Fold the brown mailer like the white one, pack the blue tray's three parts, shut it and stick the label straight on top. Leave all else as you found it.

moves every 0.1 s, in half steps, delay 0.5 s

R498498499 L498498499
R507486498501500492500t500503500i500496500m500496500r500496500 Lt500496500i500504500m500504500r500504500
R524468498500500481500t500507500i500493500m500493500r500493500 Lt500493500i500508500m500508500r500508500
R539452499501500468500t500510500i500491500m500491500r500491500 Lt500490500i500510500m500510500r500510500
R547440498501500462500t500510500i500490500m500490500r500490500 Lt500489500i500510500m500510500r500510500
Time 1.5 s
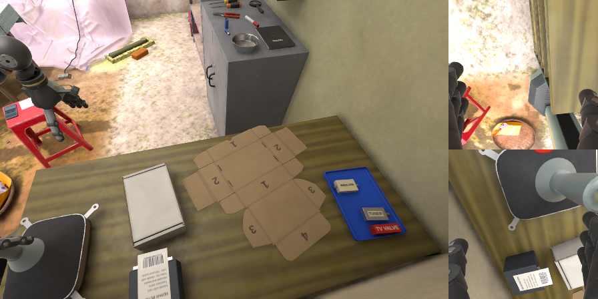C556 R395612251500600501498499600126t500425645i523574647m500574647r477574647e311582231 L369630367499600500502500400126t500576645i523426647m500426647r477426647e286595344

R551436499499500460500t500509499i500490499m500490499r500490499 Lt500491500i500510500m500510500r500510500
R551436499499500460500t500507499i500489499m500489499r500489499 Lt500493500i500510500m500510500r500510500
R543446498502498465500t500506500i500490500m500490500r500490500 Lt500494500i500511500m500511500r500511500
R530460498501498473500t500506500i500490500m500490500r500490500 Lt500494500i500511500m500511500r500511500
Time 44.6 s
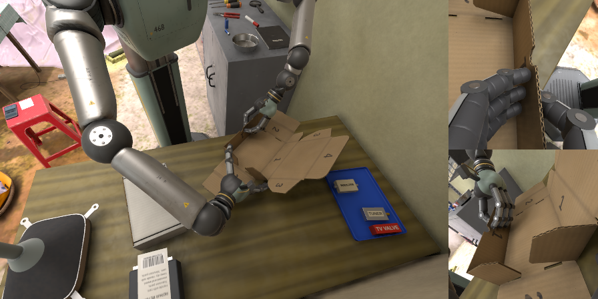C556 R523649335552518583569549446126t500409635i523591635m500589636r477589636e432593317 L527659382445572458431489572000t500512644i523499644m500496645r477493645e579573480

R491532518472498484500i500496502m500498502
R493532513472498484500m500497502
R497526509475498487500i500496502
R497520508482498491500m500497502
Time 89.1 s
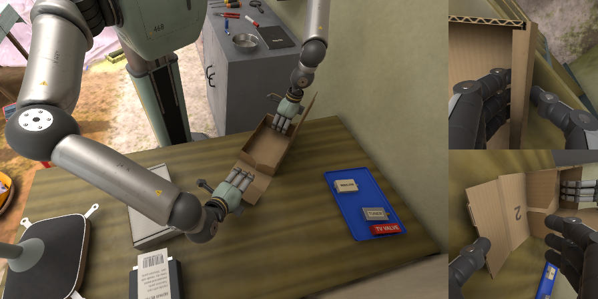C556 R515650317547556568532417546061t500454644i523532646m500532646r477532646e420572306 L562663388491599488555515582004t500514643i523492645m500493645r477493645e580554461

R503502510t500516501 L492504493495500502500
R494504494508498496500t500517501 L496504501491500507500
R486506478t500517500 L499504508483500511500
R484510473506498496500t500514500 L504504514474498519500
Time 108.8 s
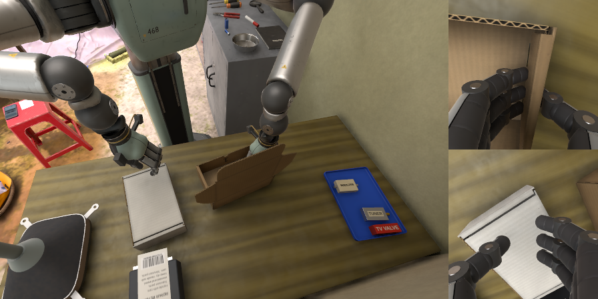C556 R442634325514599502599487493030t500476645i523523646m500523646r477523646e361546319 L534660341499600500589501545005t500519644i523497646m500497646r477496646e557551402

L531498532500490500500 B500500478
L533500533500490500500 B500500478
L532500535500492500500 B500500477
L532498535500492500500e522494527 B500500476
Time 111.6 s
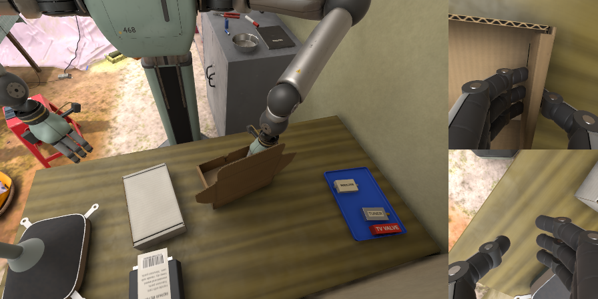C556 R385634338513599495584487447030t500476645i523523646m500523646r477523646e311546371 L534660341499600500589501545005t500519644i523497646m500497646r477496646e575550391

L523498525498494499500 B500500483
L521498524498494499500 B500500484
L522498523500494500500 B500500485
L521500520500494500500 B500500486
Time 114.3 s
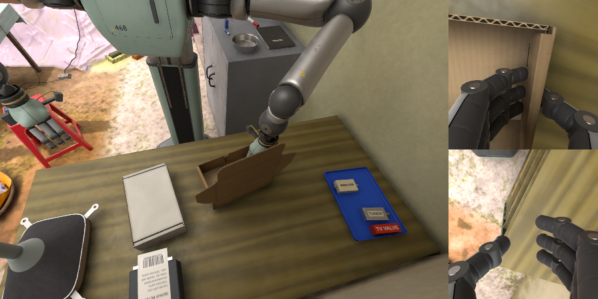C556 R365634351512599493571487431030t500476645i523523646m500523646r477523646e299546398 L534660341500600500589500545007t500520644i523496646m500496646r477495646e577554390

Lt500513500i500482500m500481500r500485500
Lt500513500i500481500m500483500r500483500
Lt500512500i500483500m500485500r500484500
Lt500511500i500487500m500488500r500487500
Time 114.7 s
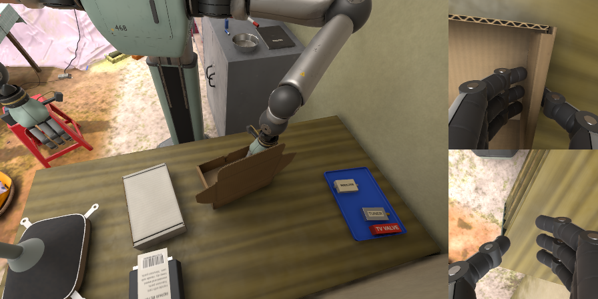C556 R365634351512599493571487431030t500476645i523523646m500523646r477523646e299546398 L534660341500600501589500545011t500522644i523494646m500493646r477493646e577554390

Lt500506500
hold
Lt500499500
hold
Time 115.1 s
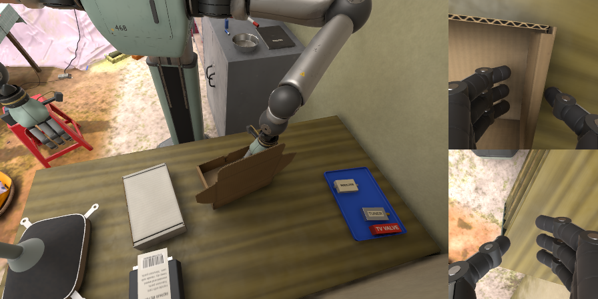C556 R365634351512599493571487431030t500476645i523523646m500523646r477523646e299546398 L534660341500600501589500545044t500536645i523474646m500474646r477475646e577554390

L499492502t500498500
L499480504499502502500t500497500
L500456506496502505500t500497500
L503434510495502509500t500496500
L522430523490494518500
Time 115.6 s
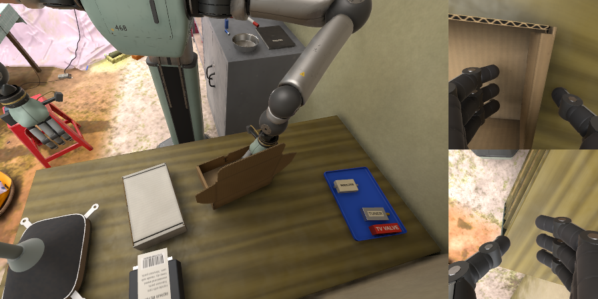C556 R365634351512599493571487431030t500476645i523523646m500523646r477523646e299546398 L534660341500600501589500545061t500543645i523465646m500465646r477465646e577554390

L543440534485482531500
L567454545480470538500e514546683
L586466550478462539500e493522684
L600474546481458536500e479506656
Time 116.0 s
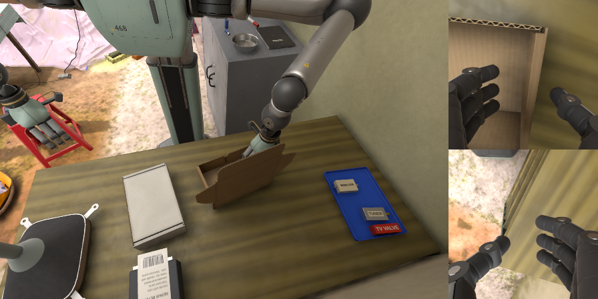C556 R365634351512599493571487431030t500476645i523523646m500523646r477523646e299546398 L534654342497600499590503544058t500540645i523465646m500464646r477465646e578554394

L607480523490452528500e479510595
L609492492502450518500e491506526
L609506456510450514500e512498460
L608516428518448510500e520490414
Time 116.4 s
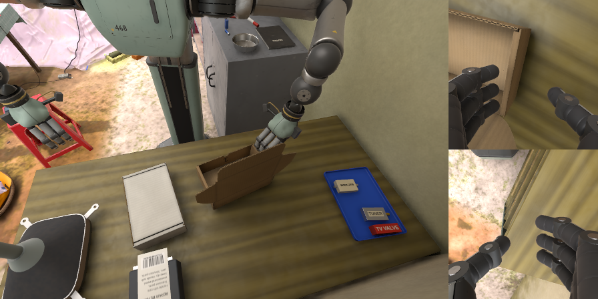C556 R365634351512599493571487431030t500476645i523523646m500523646r477523646e299546398 L545642349476596484578528556056t500538645i523465646m500464646r477465646e583562424

L603518418523448506500
L598514414529450497500
L585514422536454483500
L573514424542456472500
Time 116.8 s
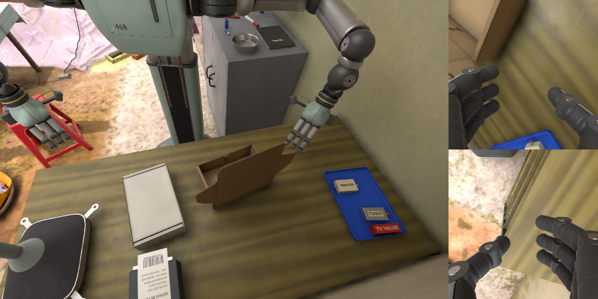C556 R365634351512599493571487431030t500476645i523523646m500523646r477523646e299546397 L568638351467589469547544577056t500538645i523465646m500464646r477465646e579564446

L559514434540464470500
L548512449535470472500
L527506471522482480500
L510500491508494488500
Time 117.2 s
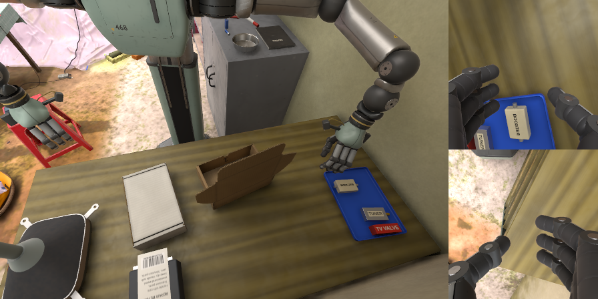C556 R365634351511599493571487431030t500476645i523523646m500523646r477523646e299546397 L591643333475594475513529595056t500538645i523465646m500464646r477465646e583560423

hold
L497496503
hold
L496498499500500500500
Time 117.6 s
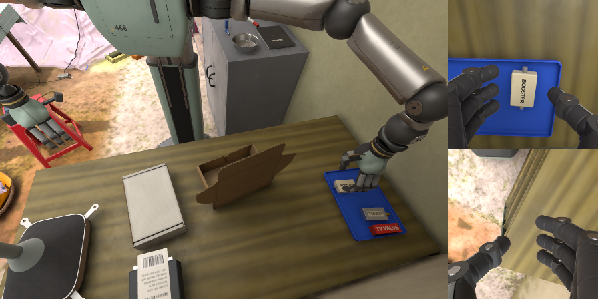C556 R365634351511599493571487431030t500476645i523523646m500523646r477523646e299546397 L604646321497600498491502600056t500538645i523465646m500464646r477465646e577556389

L502502501t500502500i500497500m500497500r500497500
L515514505500502500500
L525526509500504500500
L528538510500504500500
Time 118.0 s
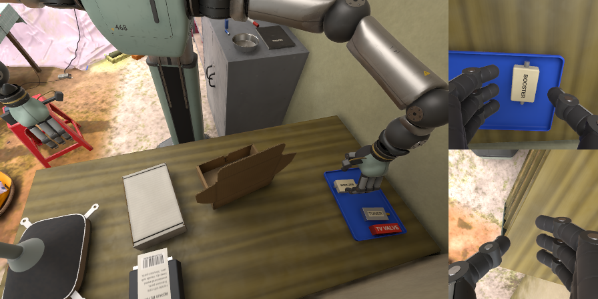C556 R365634351511599493571487431030t500476645i523523646m500523646r477523646e299546398 L605646321500600500490500599056t500538645i523465646m500464646r477465646e575556385

L526544509500504500500
L517544506
L506538502498502499500e493514485
L501532503
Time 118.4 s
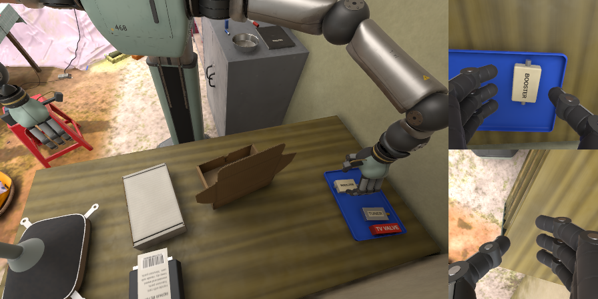C556 R365634351512599493571487431030t500476645i523523646m500523646r477523646e299546398 L607649321500600500490500600059t500539645i523462646m500462646r477463646e574556383

L499522504
L499514504
L499508502
L497502501
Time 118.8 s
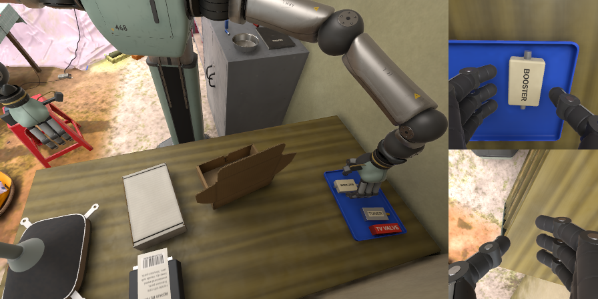C556 R365634351511599493571487431030t500476645i523523646m500523646r477523646e299546398 L612658322499600500493500600060t500539645i523462646m500462646r477462646e571561379

hold
hold
hold
hold
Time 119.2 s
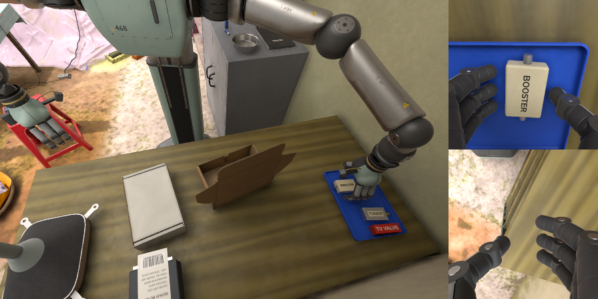C556 R365634351511599493571487431030t500476645i523523646m500523646r477523646e299546398 L612663322500600500493500600060t500539645i523462646m500462646r477462646e571563378

hold
L496496501
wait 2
Lt500499500i500501500m500501500r500501500
Lt500496500i500504500m500504500r500504500
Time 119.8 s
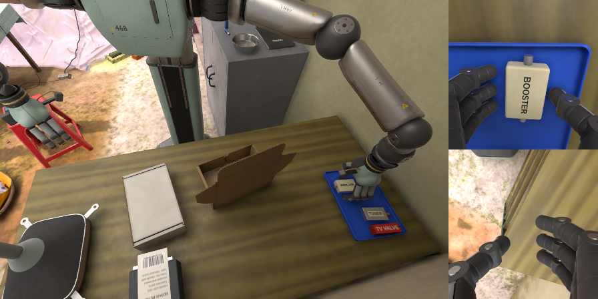C556 R365634351511599493571487431030t500476645i523523646m500523646r477523646e299546398 L612664322500600500493500600060t500539645i523462646m500462646r477462646e571563378

Lt500495500i500505500m500505500r500505500
Lt500495500i500505500m500505500
Lt500495500i500505500m500505500r500504500
Lt500495500i500505500m500505500r500504500
Lt500495500i500505500m500504500r500504500
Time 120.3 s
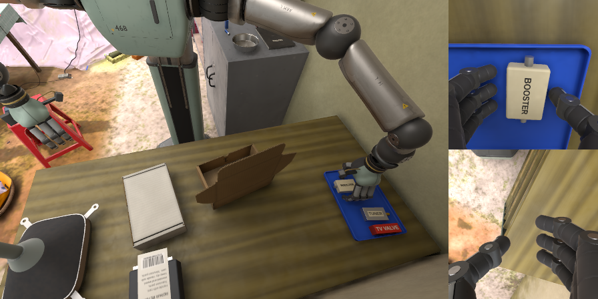C556 R365634351511599493571487431030t500476645i523523646m500523646r477523646e299546398 L612664322500600500493500600059t500539645i523462646m500462646r477462646e571563378

Lt500495500i500505500m500504500r500504500
Lt500495500i500505500m500504500r500504500
Lt500501500i500499500m500500501r500504500
Lt500497499i500501500m500501500r500501500
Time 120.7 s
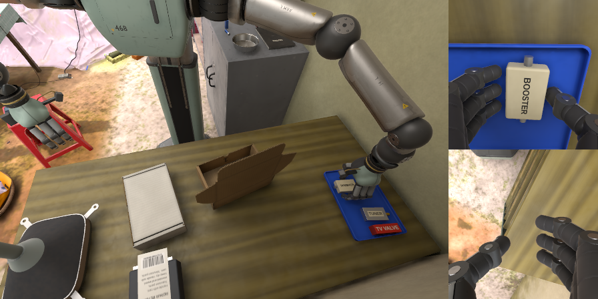C556 R365634351511599493571487431030t500476645i523523646m500523646r477523646e299546398 L612664322500600500493500600048t500534645i523468646m500468646r477467646e571563378

Lt500491498i500504499m500503499r500502500
Lt500486496i500507498m500506498r500504499
Lt500486497m500506499r500506499
Li500508499m500507499r500507499
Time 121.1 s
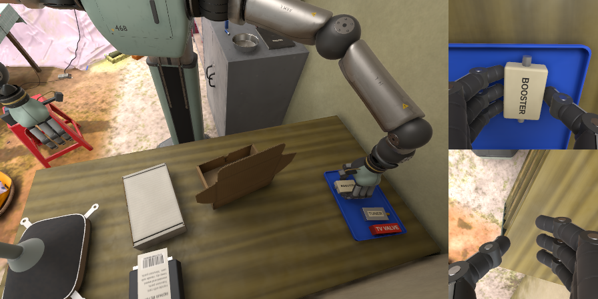C556 R365634351511599493571487431030t500476645i523523646m500523646r477523646e299546398 L612664322500600500493500600042t500531645i523472647m500471646r477471646e571563378

Lt500487497
hold
L497496503
L497494503
L497480501
L497462501
L485442512494506504500
L467432527488512511500
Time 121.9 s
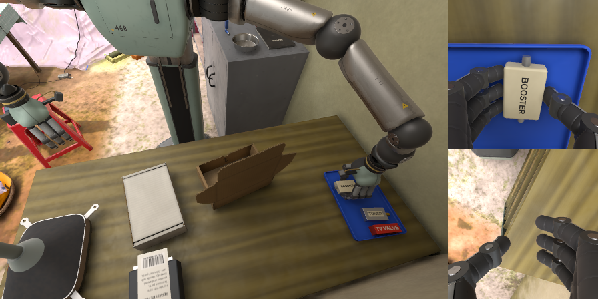C556 R365634351511599493571487431030t500476645i523523646m500523646r477523646e299546398 L612664322500600500493500600040t500530645i523472647m500472647r477471647e571563378

L450434546479518516500
L431444558471524524500
L417450566465528526500
L401452569464532523500
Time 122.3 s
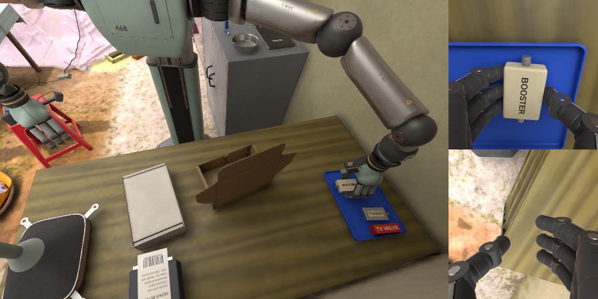C556 R365634351511599493571487431030t500476645i523523646m500523646r477523646e299546398 L612660322500600500493500600040t500530645i523472647m500472647r477471647e571561379

L391454568468536518500e494532642
L384458565477536511500e488520612
L379462561484536503500e486498588
L380464557490536499500e488480566
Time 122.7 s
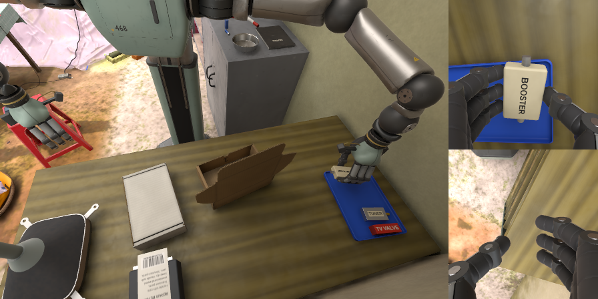C556 R365634351512599493571487431030t500476645i523523646m500523646r477523646e299546398 L601647330488598486505515599040t500530645i523472647m500472647r477471647e581557405

L380472545494534500500e494490536
L380488517496534501500e501498498
L377502488497536501500e512496453
L374514466501538503500e519494409
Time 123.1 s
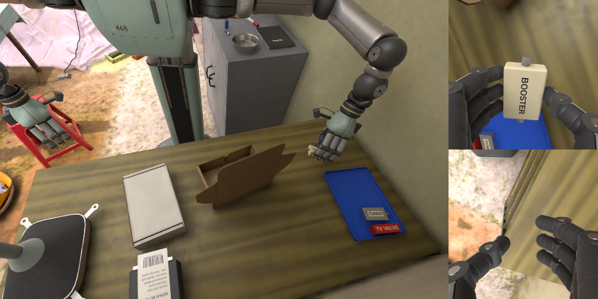C556 R365634351511599493571487431030t500476645i523523646m500523646r477523646e299546398 L579637343471591469526538589040t500530645i523472647m500472647r477471647e582563436

L375520452505538498500
L379520447508536484500
L383520448510534472500
L400520446508528467500
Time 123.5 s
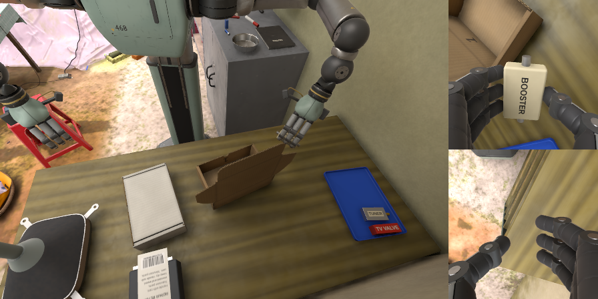C556 R365634351512599493571487431030t500476645i523523646m500523646r477523646e299546397 L553632352465589472548543577040t500530645i523472647m500472647r477472647e580561445

L411520445506526464500e440478309
L426516451503524467500e424474336
L439512457501520473500e423476369
L461508473500512483500e440484417
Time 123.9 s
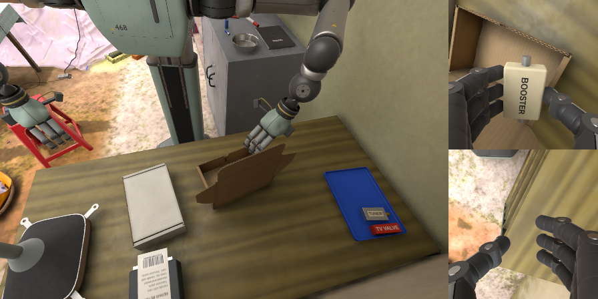C556 R365634351511599493571487431030t500476645i523523646m500523646r477523646e299546397 L526636342463592486570537561040t500530645i523472647m500472647r477472647e583558418

hold
hold
L503498503500500500500
hold
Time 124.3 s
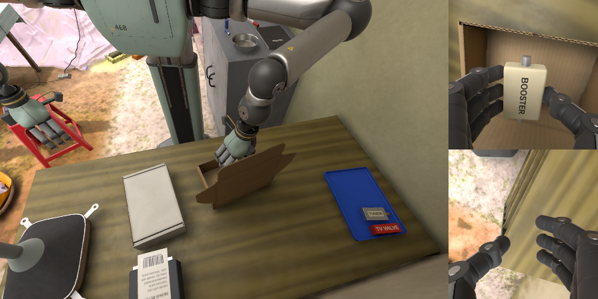C556 R365634351511599493571487431030t500476645i523523646m500523646r477523646e299546397 L507641330486599496587514547040t500530645i523472647m500472647r477472647e571553378

hold
L499512502
L501534504
L501554504
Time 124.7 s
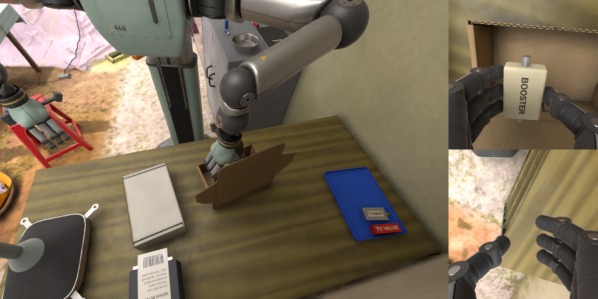C556 R365634351512599493571487431030t500476645i523523646m500523646r477523646e299546398 L502642327494600497590507542040t500530645i523472647m500472647r477471647e564551368

L501570504
L499570502
L499558502
L501540503
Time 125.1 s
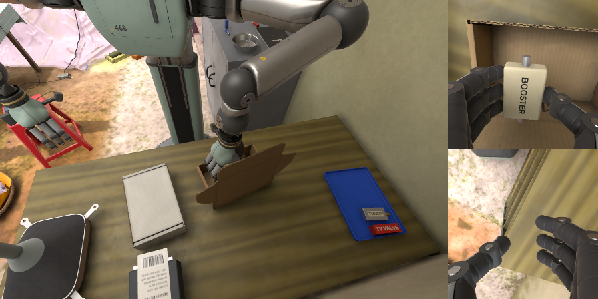C556 R365634351512599493571487431030t500476645i523523646m500523646r477523646e299546398 L502643326494600498591507542040t500530645i523472647m500472647r477471647e564551368

L501520503
L501508503
hold
L499498502
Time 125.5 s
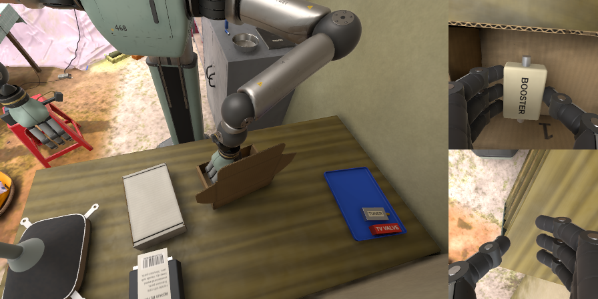C556 R365634351512599493571487431030t500476645i523523646m500523646r477523646e299546398 L502657327494600498591506542040t500530645i523472647m500472647r477471647e562558366

Li500508498m500506499r500507498
Lt500488497
L499498502t500494499i500504499m500503499r500503499
L499500502t500501500i500499500m500500499r500500501
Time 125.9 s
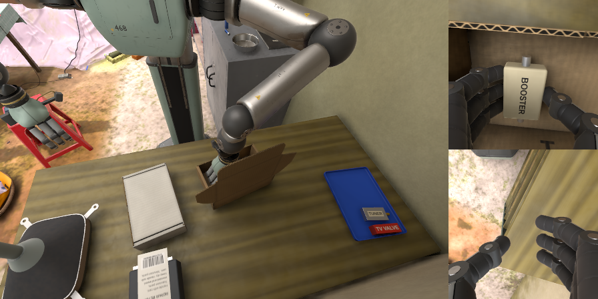C556 R365634351512599493571487431030t500476645i523523646m500523646r477523646e299546398 L502663327494600498591507542040t500530645i523472647m500472647r477471647e562560365

L499502502m500499500r500499500
Li500499500r500499500
L501500503t500501500i500499500m500499500r500499500
Li500498500m500498500r500498500
L501492503t500505500i500494500m500495500r500495500
L501482503t500508500i500493500m500494500r500494500e499484497
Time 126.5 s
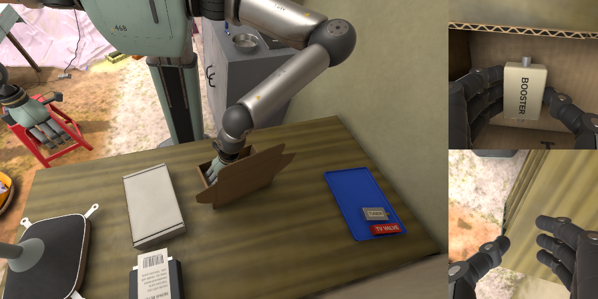C556 R365634351512599493571487431030t500476645i523523646m500523646r477523646e299546398 L502664327494600497591507542042t500531645i523471647m500471646r477471647e562561365

L501466503t500506500i500495500e502478501
L501448503
L512430508499498502500
L524422517498494506500
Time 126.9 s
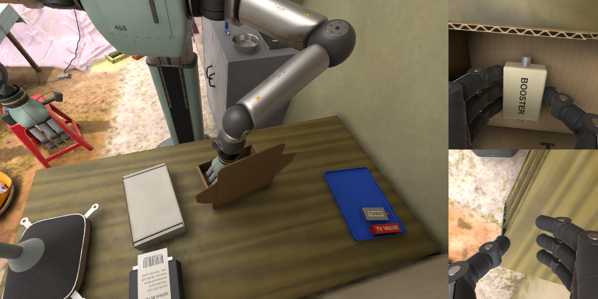C556 R365634351512599493571487431030t500476645i523523646m500523646r477523646e299546398 L502664327494600497591507542045t500532645i523470647m500469647r477469647e562561365

L549428534495488513500
L577442553493480521500
L597460562489476524500
L602476559485474524500
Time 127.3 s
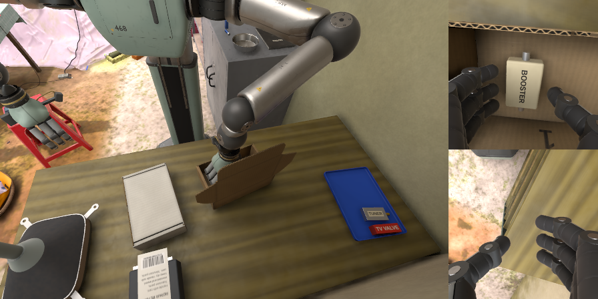C556 R365634351512599493571487431030t500476645i523523646m500523646r477523646e299546398 L502657327494600497590507542056t500538645i523464647m500464647r477464647e563557366

L604488554484472520500
L610494554483470513500e503530683
L617496554482468502500e485532669
L615498553486468493500e474526635
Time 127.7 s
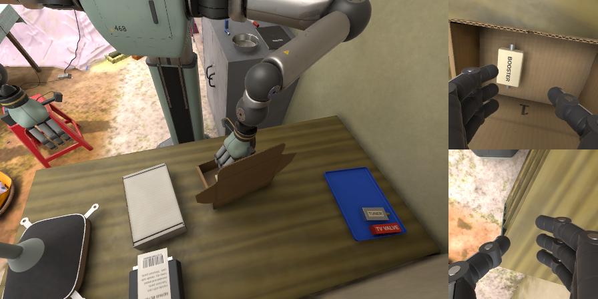C556 R365634351512599493571487431030t500476645i523523646m500523646r477523646e299546398 L512642333485599493585517550057t500538645i523464647m500464647r477464647e576554387

L617498541489466488500e473512601
L616500515492466487500e482504557
L615504487496466488500e495506513
L615506458497468490500
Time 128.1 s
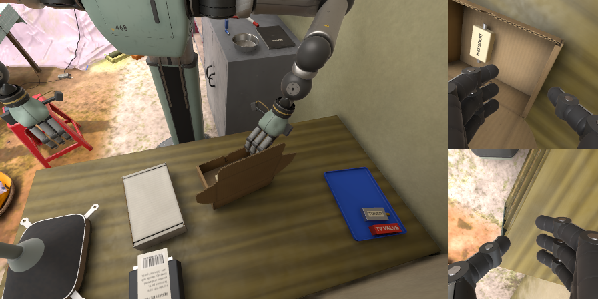C556 R365634351512599493571487431030t500476645i523523646m500523646r477523646e299546398 L535638345474594476570535563057t500538645i523464647m500464647r477464647e583560429

L612508442496468492500
L611508437496468494500
L611508437496468492500e516496438
L610508435500468489500e515496421
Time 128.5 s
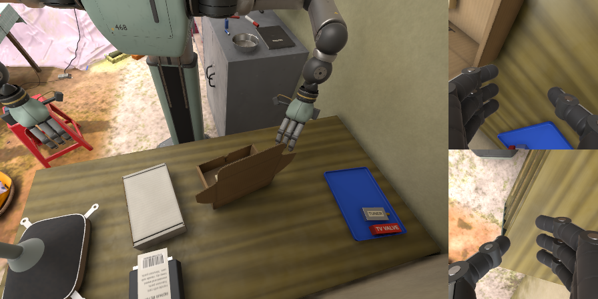C556 R365634351512599493571487431030t500476645i523523646m500523646r477523646e299546397 L561638353488592463555537575057t500538645i523464647m500464647r477464647e577564452

L607512430504468482500e515486397
L599520424513470475500
L590532419519470469500
L579538413519472464500
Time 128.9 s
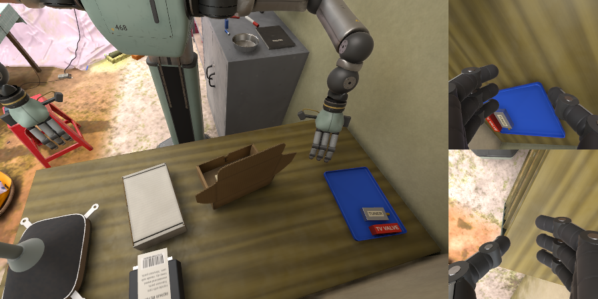C556 R365634351512599493571487431030t500476645i523523646m500523646r477523646e299546397 L586640342502591460537537585057t500538645i523464647m500464647r477464647e580563444

L568540420518476466500
L549530439514482473500
L528518461507488481500
L512508485
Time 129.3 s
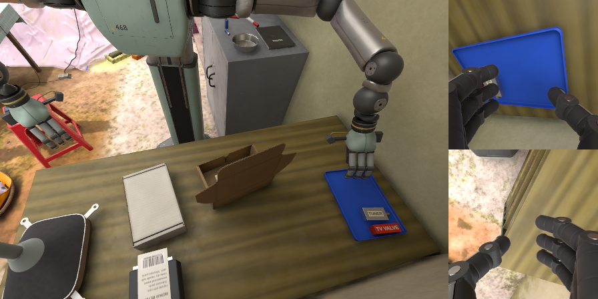C556 R365634351511599493571487431030t500476645i523523646m500523646r477523646e299546397 L611644327521592466520529593057t500538645i523464647m500464647r477464647e583560422

L501500498
L497496501501500498500
hold
hold
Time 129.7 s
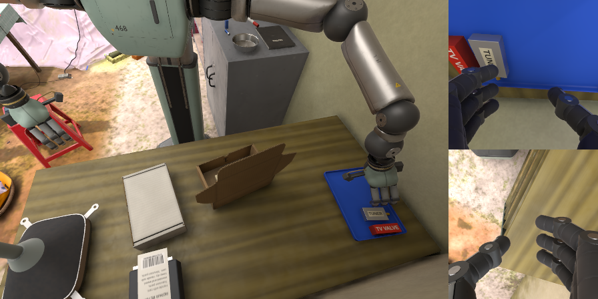C556 R365634350511599493571487431030t500476645i523523646m500523646r477523646e299546397 L627652311545588484508513599057t500538645i523464647m500464647r477464647e576559389

hold
L506508496
L512520489
L510524489
